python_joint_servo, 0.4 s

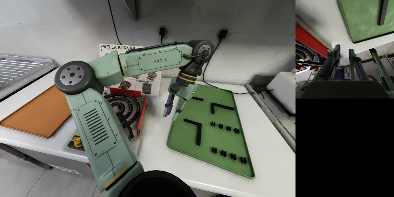R joints -53 111 72 116 -131 -113 -40, 537 -23 133, -33 19 -92, -51 -86 1, 25. Torso joints 615. Base. Head 11 43. Camera 237 16 488, 72 14 -68, 20 -98 0
arm.servo_j([-0.933, 1.933, 1.263, 2.026, -2.286, -1.974, -0.697])
arm.gripper.move(0.025)
torso.move(0.615)
base.move(0.000, 0.000, 0.000)
head.move(0.198, 0.750)

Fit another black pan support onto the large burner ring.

arm.servo_j([-0.589, 1.938, 1.396, 1.983, -2.059, -1.947, -0.224])
head.move(0.196, 0.750)
